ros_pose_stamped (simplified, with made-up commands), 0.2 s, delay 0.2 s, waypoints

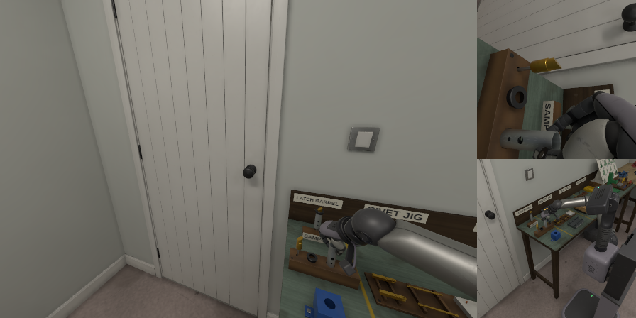R 588 -115 103, 27 -28 -92, 72 69 0, 8, tips 13 24 104, 13 53 105, 6 37 58, -8 34 52. Base. Camera 140 28 488, 91 31 -28, 32 -95 0
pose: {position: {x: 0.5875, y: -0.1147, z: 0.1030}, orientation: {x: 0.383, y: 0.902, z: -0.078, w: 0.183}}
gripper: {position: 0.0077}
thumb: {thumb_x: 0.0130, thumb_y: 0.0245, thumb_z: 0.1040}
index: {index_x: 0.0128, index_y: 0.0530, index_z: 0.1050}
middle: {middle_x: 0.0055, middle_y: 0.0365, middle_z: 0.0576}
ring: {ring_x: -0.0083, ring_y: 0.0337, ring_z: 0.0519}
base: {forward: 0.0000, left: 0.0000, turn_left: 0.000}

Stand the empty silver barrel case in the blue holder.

pose: {position: {x: 0.4736, y: -0.0898, z: 0.1330}, orientation: {x: 0.383, y: 0.902, z: -0.078, w: 0.184}}
gripper: {position: 0.0000}
thumb: {thumb_x: 0.0140, thumb_y: 0.0397, thumb_z: 0.0992}
index: {index_x: 0.0148, index_y: 0.0380, index_z: 0.1000}
middle: {middle_x: 0.0056, middle_y: 0.0371, middle_z: 0.0536}
ring: {ring_x: -0.0083, ring_y: 0.0342, ring_z: 0.0481}
base: {forward: 0.0004, left: 0.0002, turn_left: 0.001}
